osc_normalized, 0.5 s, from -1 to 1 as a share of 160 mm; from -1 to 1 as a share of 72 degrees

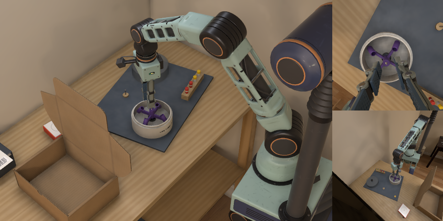R 514 -38 131, 0 -1 -100, 79 -61 0, 30. Base. Camera -252 1063 1418, 38 -60 -71, -85 -53 -1

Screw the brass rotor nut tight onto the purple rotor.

[0.383, 0.161, -0.090, -0.001, 0.001, 0.263, 0.59, 0.000, 0.000, 0.000]
